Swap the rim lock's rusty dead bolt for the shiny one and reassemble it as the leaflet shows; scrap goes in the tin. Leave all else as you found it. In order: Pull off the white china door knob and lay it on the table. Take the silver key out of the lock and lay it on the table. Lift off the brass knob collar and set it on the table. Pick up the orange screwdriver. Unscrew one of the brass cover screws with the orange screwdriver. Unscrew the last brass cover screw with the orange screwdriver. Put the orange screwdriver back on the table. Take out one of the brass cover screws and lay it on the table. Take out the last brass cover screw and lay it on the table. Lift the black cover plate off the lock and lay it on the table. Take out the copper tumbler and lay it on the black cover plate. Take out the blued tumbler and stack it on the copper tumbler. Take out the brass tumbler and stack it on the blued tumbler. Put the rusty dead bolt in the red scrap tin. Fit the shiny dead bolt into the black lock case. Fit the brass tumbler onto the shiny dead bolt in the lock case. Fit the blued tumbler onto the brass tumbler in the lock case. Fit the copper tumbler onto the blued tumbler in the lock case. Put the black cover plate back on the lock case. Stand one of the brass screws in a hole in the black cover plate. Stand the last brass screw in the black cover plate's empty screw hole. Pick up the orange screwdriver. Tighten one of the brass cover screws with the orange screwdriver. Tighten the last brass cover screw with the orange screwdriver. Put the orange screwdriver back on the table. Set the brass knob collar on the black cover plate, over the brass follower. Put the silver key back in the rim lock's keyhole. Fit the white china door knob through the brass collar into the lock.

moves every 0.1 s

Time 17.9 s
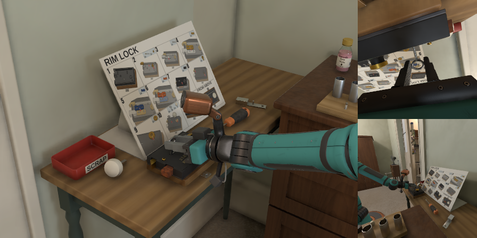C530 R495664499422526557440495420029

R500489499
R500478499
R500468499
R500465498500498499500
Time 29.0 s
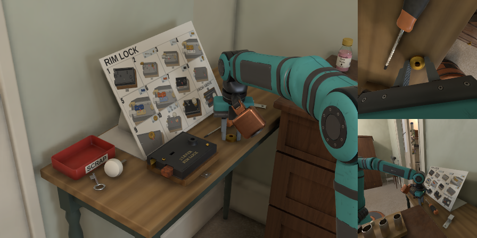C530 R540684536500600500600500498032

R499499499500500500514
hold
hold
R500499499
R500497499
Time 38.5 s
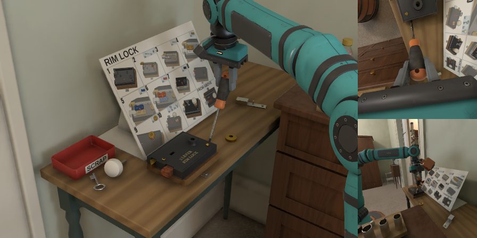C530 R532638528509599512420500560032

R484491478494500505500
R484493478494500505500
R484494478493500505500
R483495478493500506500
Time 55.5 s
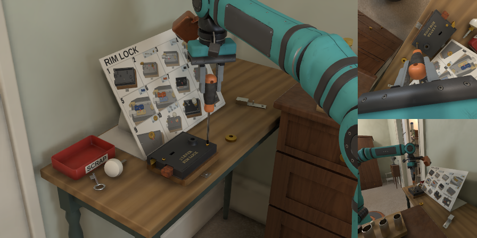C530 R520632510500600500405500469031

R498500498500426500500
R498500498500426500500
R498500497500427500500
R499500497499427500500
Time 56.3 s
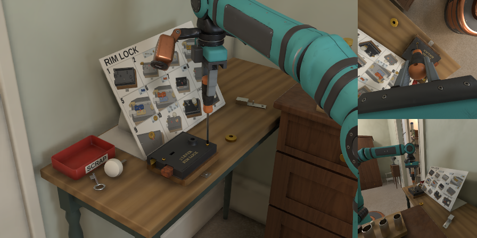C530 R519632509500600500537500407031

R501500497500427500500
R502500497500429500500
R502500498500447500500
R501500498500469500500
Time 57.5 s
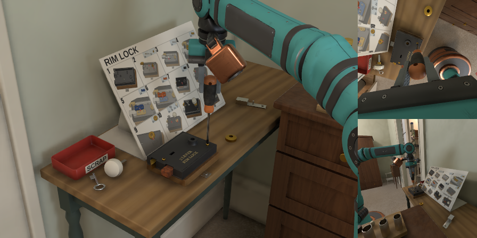C530 R520631508500600500600500498031

R499496500500546500500
R498498501500564500500
R498498501500569500500
R498498502500571500500
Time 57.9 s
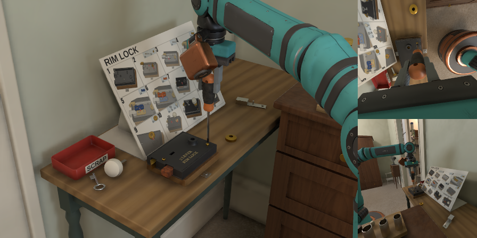C530 R520630508500600500582500442031

R499499502500572500500
R500499502500572501500
R501499502501572500500
R502499502501572500500
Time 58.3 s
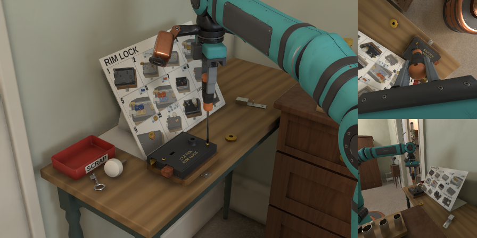C530 R519630509500600499514499401031

R502499502501572500500
R502499501500572500500
R502498501500572500500
R503498501500572500500
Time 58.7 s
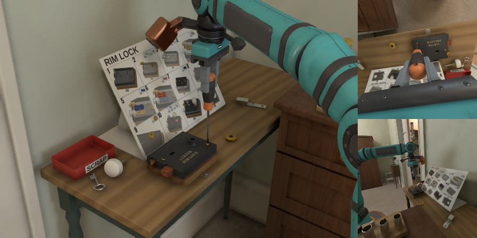C530 R520630510500600499437499422031

R504498500501572500500
R504498499501572500500
R504498498500572499500
R503499498500572499500
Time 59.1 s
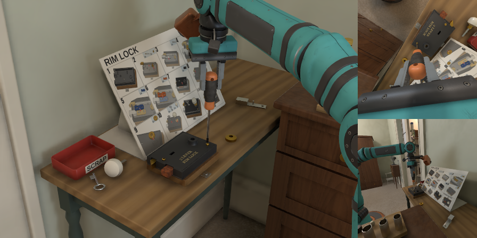C530 R521630510499600500400499492031

R503499498500571499500
R503499497500571500500
R502500497500572500500
R502502496500572500500
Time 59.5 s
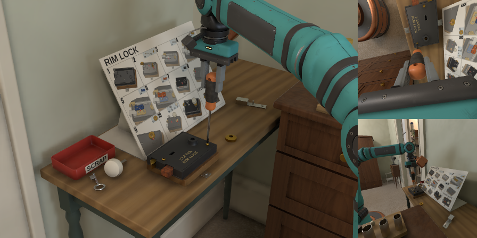C530 R522630510499600500426499567031

R501503496499572499500
R501503496499572499500
R500502496499572500500
R499501496500572500500
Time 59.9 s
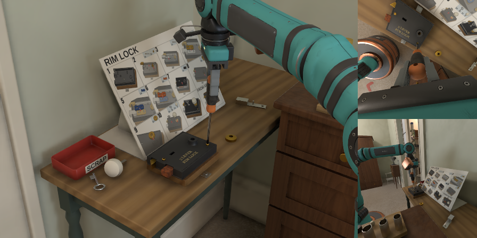C530 R522631509500600500498500600031

R499501497500551500500
R500500499499509500500
R501500501499468500500
R501500502500442500500
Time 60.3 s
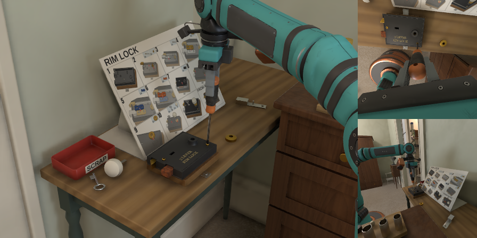C530 R522632509500600500525500597031

R501500501500431500500
R500500501500428500500
R500500502500427500500
R500500501500427500500
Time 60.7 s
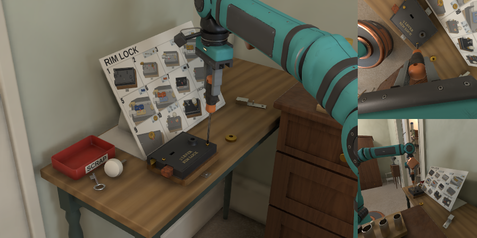C530 R522632509500600500450500587031

R499500501500427501500
R499500501500427501500
R498500501500426500500
R498500500500426500500
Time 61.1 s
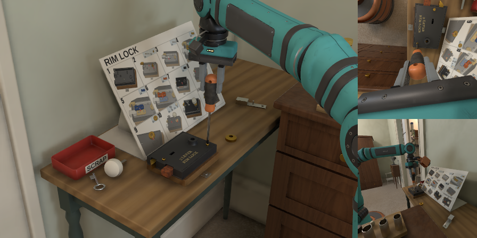C530 R521632510500600500403500523031

R498500499500426500500
R498500499500427500500
R498500499499427500500
R498500498499427500500
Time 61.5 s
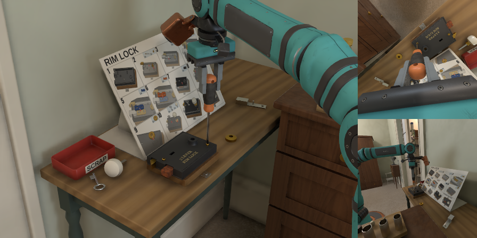C530 R520631510500600501417500445031

R498500498499427500500
R499500497500427500500
R499500497500427500500
R500500496500427500500
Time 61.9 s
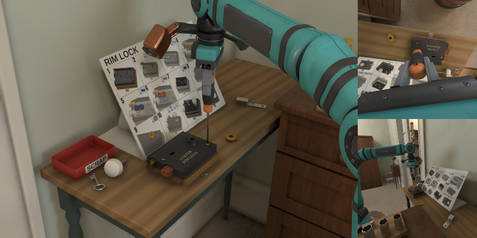C530 R520631509500600500483500401031

R500500496500427500500
R500500496500427500500
R501500497500427500500
R501500497500427500500
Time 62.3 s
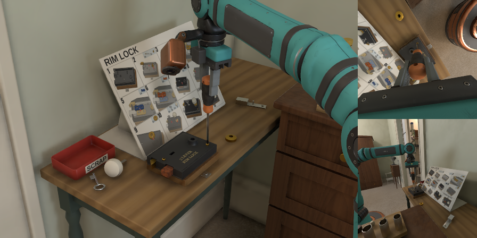C530 R520631508500600500560501420031

R502500497500434500500
R501500498500454500500
hold
hold
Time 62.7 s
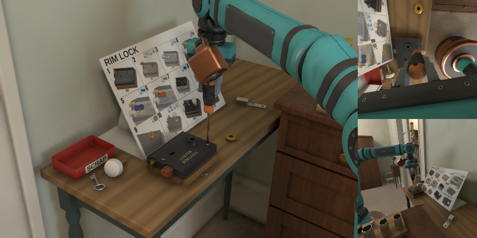C530 R520631508500600500594500466031

R500500499500497500500
hold
R500500499500498500500
R501497498500483500500
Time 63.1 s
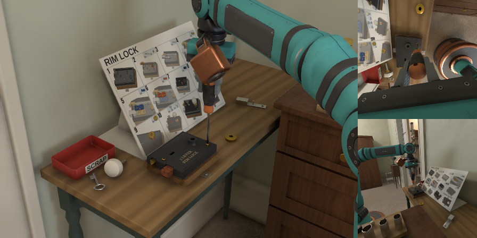C530 R520631508500600500595500469031

R502494498500461500500
R502493498500467500500
R500493498500501500500
R499495500500538500500
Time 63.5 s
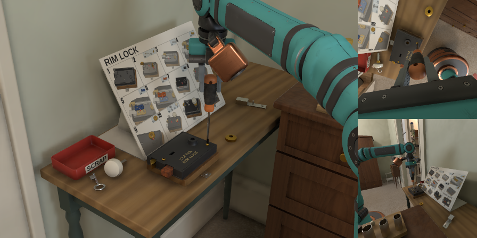C530 R520630508500600500600500496031

R498498501500560500500
R498498501500568500500
R499499501500571500500
R499498502500572500500
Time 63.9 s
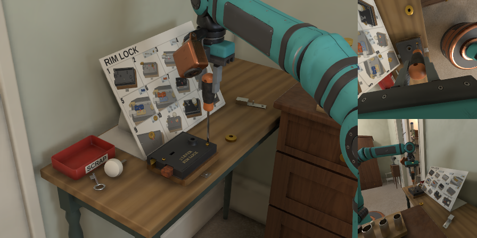C530 R520630508500600500573499432031

R500499502501572500500
R500499502501572500500
R501499502501572500500
R501498502501572501500
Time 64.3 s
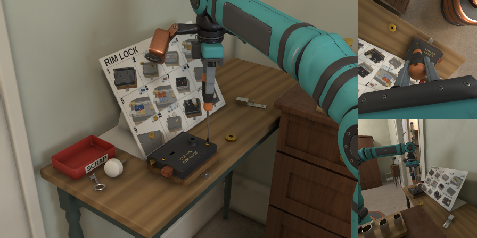C530 R519630509500600500500500400031

R502498502500572501500
R503498501500572500500
R503499501500572500500
R504499500500572499500
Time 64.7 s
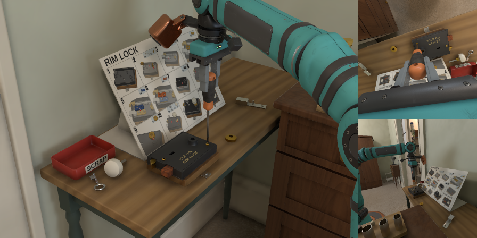C530 R520630510500600499427499432031

R504499499501572499500
R504498499501572499500
R503498498501571500500
R503499498500571500500
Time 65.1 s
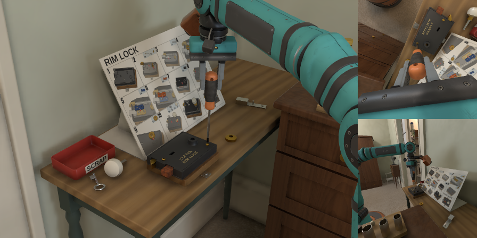C530 R521630510500600500400500506031

R503499497500572500500
R502500497500572500500
R502501496500572499500
R501502496499572500500
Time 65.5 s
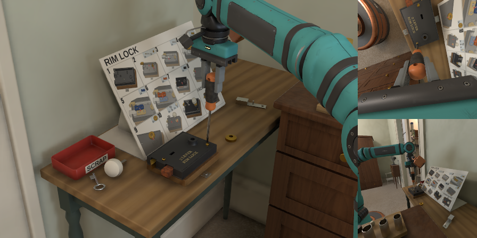C530 R522630509499600500436499577031

R501503496499572500500
R500503496499572500500
R500502496499572500500
R499501497499562500500
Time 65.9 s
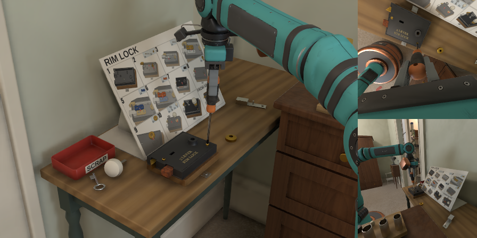C530 R522631508500600500512500599031

R500500498499522500500
R500500500500479500500
R501500501500447500500
R501500502500433500500
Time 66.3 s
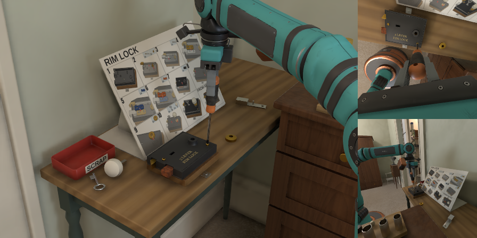C530 R522631509500600500514500599031

R501500502500428500500
R500500502500427500500
R500500501500427500500
R499500501500427500500
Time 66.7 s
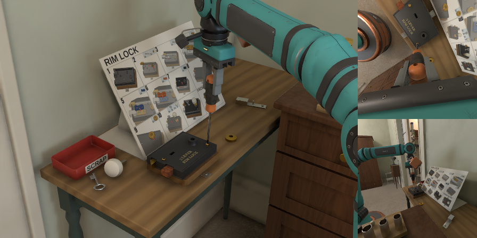C530 R522631509500600500447500584031

R499500501500427500500
R498500501500427500500
R498500500500427500500
R498500500500427500500
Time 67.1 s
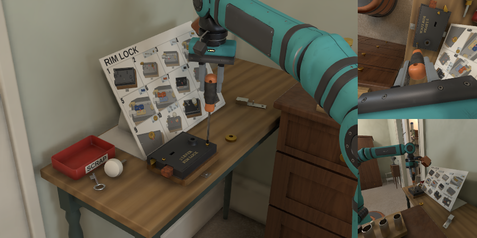C530 R521631510500600500402500519031

R498500499500426501500
R498500499499426500500
R498500498499427500500
R498500498500427500500
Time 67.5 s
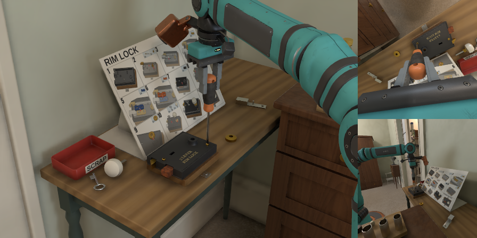C530 R520631510500600500425500433031

R499500497500427500500
R499500497500427500500
R499500497500427500500
R500500497500427500500
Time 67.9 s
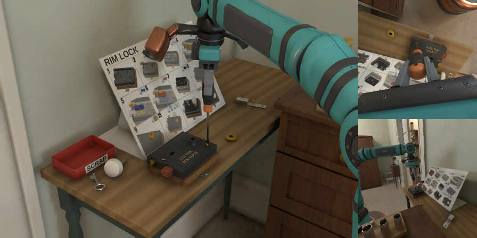C530 R520631509500600501498501400031

R500500496500427500500
R501500496500427500500
R501500497500427500500
R502500497500430500500
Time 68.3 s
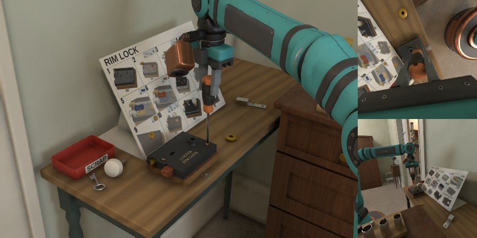C530 R520631508499600500571501430031

R501500498500448500500
R501500498500470500500
hold
hold
